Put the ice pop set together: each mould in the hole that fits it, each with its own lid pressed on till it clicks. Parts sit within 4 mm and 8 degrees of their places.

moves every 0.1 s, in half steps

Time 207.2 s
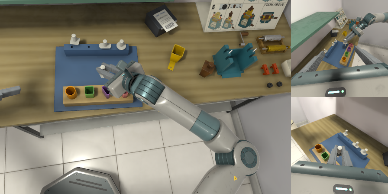C569 R491684335441562551565500576017e600656253 L433641310570551550560496420128e323663272

R527548435500470502500
R516572460
R506582481
R503574494e501534490
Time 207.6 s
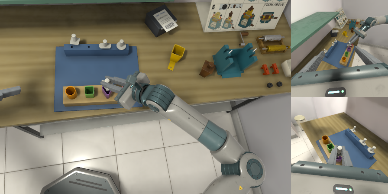C569 R494694327434562543555500584017e605662246 L433641310570551550560496420128e323663272

R502546498e498522496
R502522498e498508500
hold
hold
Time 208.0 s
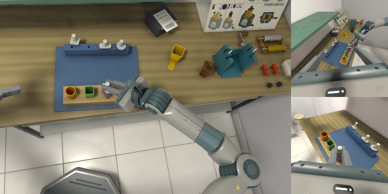C569 R494700327434562543555500584017e605664245 L433641310570551550560496420128e323663272

hold
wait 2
R500506498
R500512496500498502500
R500520496
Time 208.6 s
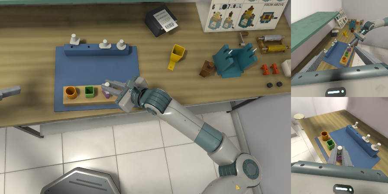C569 R494702327434562543554500584017e605665245 L433641310570551550560496420128e323663272

R500524498
R502530498
R500534498
R500532498
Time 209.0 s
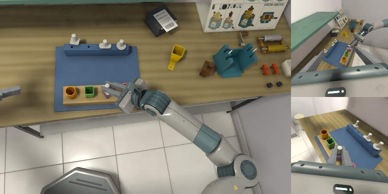C569 R494705327433560543554500584017e605668244 L433641310570551550560496420128e323663272

R502536496
R504536498
hold
hold
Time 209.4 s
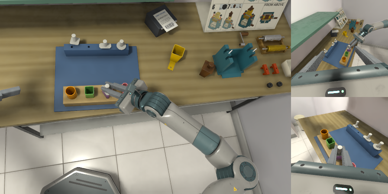C569 R494706327432559544554500584017e605669243 L433641309570551550560496420128e323663272

hold
R502514496
R502502496494500497516
R502496496
R502494496496500496500
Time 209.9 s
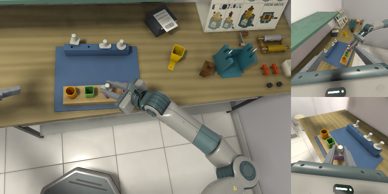C569 R494706327433560543554501584033e605669244 L433641310570551550560496420128e323663272

hold
hold
hold
hold
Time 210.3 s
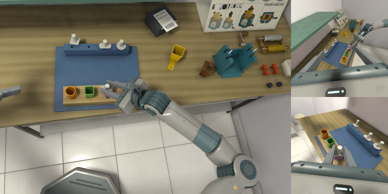C569 R494705327433561542554501584033e605668244 L433641310570551550560496420128e323663272

hold
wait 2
R504472498
R508444499
R518418516500506500500e507452507
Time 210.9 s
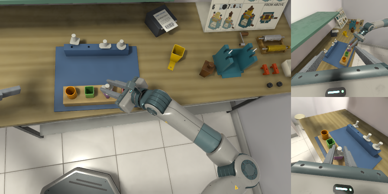C569 R495702327433561542554501584033e605666244 L433641310570551550560496420128e323663272

R526414537500512500503
R537434572500522500500
R544464602500530500503
R548490623502538500500
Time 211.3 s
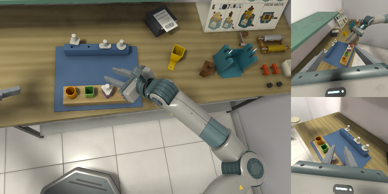C569 R500691337438562548562501578037e604659247 L433641310570551550560496420128e323663272

R549506629502542498500e463500543
R547516629502542498500e457506545
R547524627502542498503e451510548
R540536624502542500500e443518551
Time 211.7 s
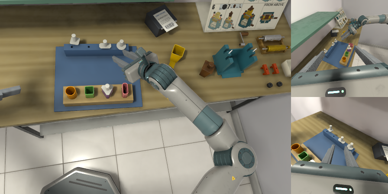C569 R507693359451562561578501562040e598660255 L433641310570551550560496420128e323663272

R534546617502540500500
R521550592502528500500
R509548563502518498500
R504534532
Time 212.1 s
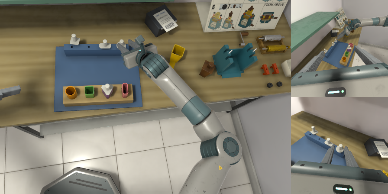C569 R512700376463562569588501547040e589663262 L433641310570551550560496420128e323663272

hold
hold
hold
hold
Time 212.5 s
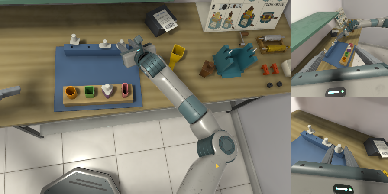C569 R512703377464562570589500546040e588665262 L433641310570551550560496420128e323663272

hold
R495510509
R488524519
R483536530
R482542534
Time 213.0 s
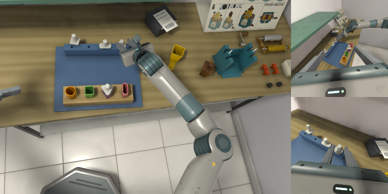C569 R511705380464562570589500546040e585666264 L433641310570551550560496420128e323663272

R485536530
R488526521
R493512511
hold
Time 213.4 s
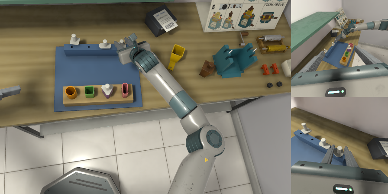C569 R508711385464562570589500546040e580669267 L433641310570551550560496420128e323663272

hold
R502500498500500502469
hold
hold
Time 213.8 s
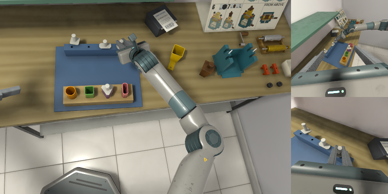C569 R507712385464562570589500546017e580669267 L433641310570551550560496420128e323663272

hold
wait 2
R502470498
R502440498
R502400496
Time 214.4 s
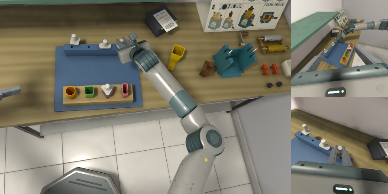C569 R508709385464562570589500546017e580668267 L433641310570551550560496420128e323663272

R497382490e507434511
R478388468
R459408444500498500500
R436442419
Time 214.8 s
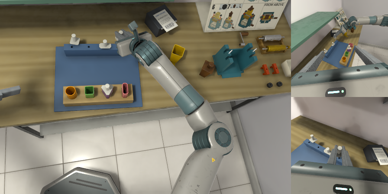C569 R505691381464562570589500546017e582658268 L433641310570551550560496420128e323663272

R427464404500496500500
R417482393
R415488389e498506500
R413490387500498500500e493504505
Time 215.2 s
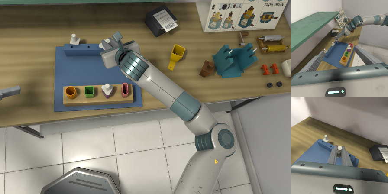C569 R492686365463562570588500547017e584658267 L433641310570551550560496420128e323663272

R413488389
R415488389500496500500
R415490389
R415490389e459502525
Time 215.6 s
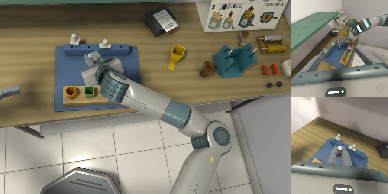C569 R477685347462561569588500548017e580659269 L433641310570551550560496420128e323663272

R415492389498498500500
R417500393
R424516400
R445546426500498500500
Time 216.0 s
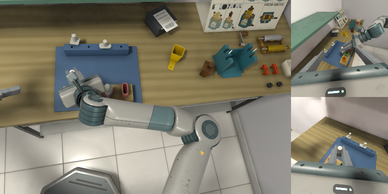C569 R463685329462562569587500549017e572660274 L433641310570551550560496420128e323663272

R469572455e478554501
R488582481
R497574492
R502548496
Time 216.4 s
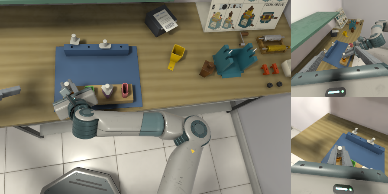C569 R459697324461562568587500549017e568669273 L433641310570551550560496420128e323663272

hold
hold
hold
hold
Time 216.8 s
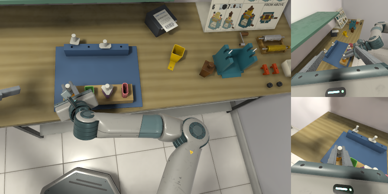C569 R459700324461562568587500550017e569672273 L433641310570551550560496420128e323663272

R500506498493498511500
R498514498486496518500
R500520498486496518500
R500522498
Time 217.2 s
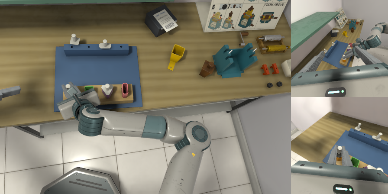C569 R458703324455563564586510551017e571674271 L433641310570551550560496420128e323663272

R502530496
R500536496
R502542496e501524490
R502548496e499522492
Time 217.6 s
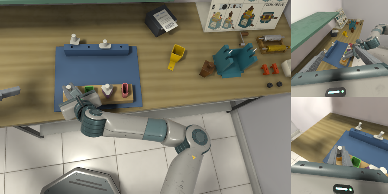C569 R458705324453560565585511551018e572678268 L433641309570551550560496420128e323663272

R502550496
hold
hold
hold
R502550496
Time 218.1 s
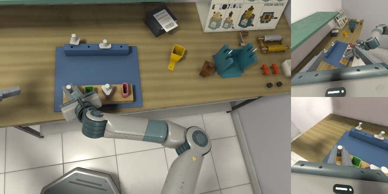C569 R458705324452559565585512551017e573679268 L433641309570551550560496420128e323663272

R502556496
R502558496
hold
hold
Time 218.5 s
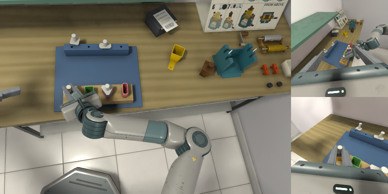C569 R458705324452558566585511552017e573680267 L433641309570551550560497420128e323663272

hold
R504556496
hold
R504558496
hold
R504560496
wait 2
R504530496
R504504496
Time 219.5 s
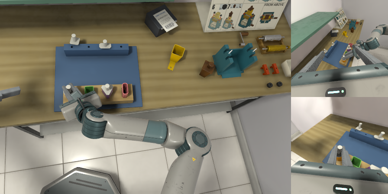C569 R458705324452559566585511552016e573680268 L433641309570551550560496420128e323663272

R504490496493502491500e490470517
R504480496499502490500e486464520
R504472496509502487500
R504468496512504484500
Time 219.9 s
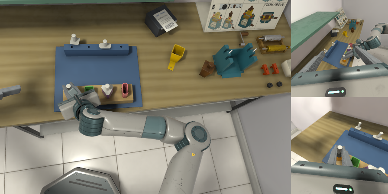C569 R458704324456562564586509551016e571675270 L433641310570551550560496420128e323663272

R504478496511502487500
hold
hold
hold
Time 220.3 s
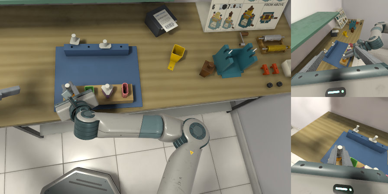C569 R459701324461562568587500550016e569672272 L433641310570551550560496420128e323663272

R502498498
hold
R502500498504500502500
R502502500512496503500
R502508500517494504500
